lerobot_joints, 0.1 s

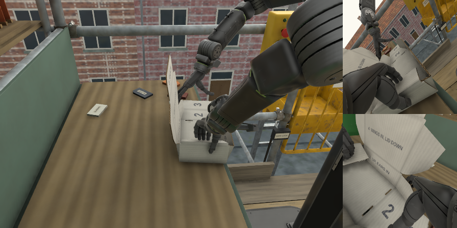R joints 39 73 -78 105 64 -28 39, 418 -286 79, -21 32 -92, 98 13 -18, 81, tips 13 -31 89, 18 112 88, 3 111 91, -11 111 88, -25 104 71. L joints 90 10 -140 93 41 -2 38, 426 -39 78, 9 -2 -100, -1 100 -2, 44, tips 12 -10 105, 18 -66 105, 4 -67 105, -11 -64 102, -23 -62 92. Torso joints 841. Base. Camera 605 507 559, -10 -83 -56, -99 11 1
{"right_j1.pos": 39.5, "right_j2.pos": 72.9, "right_j3.pos": -77.6, "right_j4.pos": 105.5, "right_j5.pos": 64.5, "right_j6.pos": -27.6, "right_j7.pos": 38.8, "right_grip.pos": 100, "right_thumb_x.pos": 13.3, "right_thumb_y.pos": -31.1, "right_thumb_z.pos": 89.1, "right_index_x.pos": 18.4, "right_index_y.pos": 111.7, "right_index_z.pos": 88.1, "right_middle_x.pos": 3.2, "right_middle_y.pos": 110.9, "right_middle_z.pos": 90.8, "right_ring_x.pos": -10.8, "right_ring_y.pos": 110.8, "right_ring_z.pos": 87.8, "right_little_x.pos": -25.5, "right_little_y.pos": 104.2, "right_little_z.pos": 71.1, "left_j1.pos": 90.2, "left_j2.pos": 9.9, "left_j3.pos": -140.2, "left_j4.pos": 93.5, "left_j5.pos": 41.0, "left_j6.pos": -2.1, "left_j7.pos": 38.5, "left_grip.pos": 54, "left_thumb_x.pos": 12.3, "left_thumb_y.pos": -10.3, "left_thumb_z.pos": 104.7, "left_index_x.pos": 17.6, "left_index_y.pos": -65.8, "left_index_z.pos": 105.2, "left_middle_x.pos": 3.5, "left_middle_y.pos": -67.2, "left_middle_z.pos": 104.6, "left_ring_x.pos": -10.7, "left_ring_y.pos": -64.5, "left_ring_z.pos": 102.4, "left_little_x.pos": -23.1, "left_little_y.pos": -62.0, "left_little_z.pos": 92.0, "t1.pos": 840.5, "forward.pos": 0.0, "left.pos": 0.0, "turn_left.pos": 0.0}

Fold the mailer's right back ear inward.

{"right_j1.pos": 36.1, "right_j2.pos": 73.8, "right_j3.pos": -76.3, "right_j4.pos": 107.8, "right_j5.pos": 54.6, "right_j6.pos": -25.5, "right_j7.pos": 48.2, "right_grip.pos": 100, "right_thumb_x.pos": 13.2, "right_thumb_y.pos": -31.3, "right_thumb_z.pos": 88.9, "right_index_x.pos": 17.4, "right_index_y.pos": 109.7, "right_index_z.pos": 90.0, "right_middle_x.pos": 3.3, "right_middle_y.pos": 110.6, "right_middle_z.pos": 91.1, "right_ring_x.pos": -10.7, "right_ring_y.pos": 110.9, "right_ring_z.pos": 87.7, "right_little_x.pos": -25.4, "right_little_y.pos": 104.9, "right_little_z.pos": 69.7, "left_j1.pos": 90.1, "left_j2.pos": 9.6, "left_j3.pos": -140.5, "left_j4.pos": 93.2, "left_j5.pos": 41.1, "left_j6.pos": -1.9, "left_j7.pos": 38.6, "left_grip.pos": 49, "left_thumb_x.pos": 13.0, "left_thumb_y.pos": -13.9, "left_thumb_z.pos": 104.6, "left_index_x.pos": 17.6, "left_index_y.pos": -64.9, "left_index_z.pos": 105.1, "left_middle_x.pos": 3.6, "left_middle_y.pos": -66.0, "left_middle_z.pos": 104.9, "left_ring_x.pos": -10.5, "left_ring_y.pos": -63.5, "left_ring_z.pos": 101.7, "left_little_x.pos": -23.1, "left_little_y.pos": -61.9, "left_little_z.pos": 92.0, "t1.pos": 840.3, "forward.pos": 0.1, "left.pos": 0.1, "turn_left.pos": 0.0}
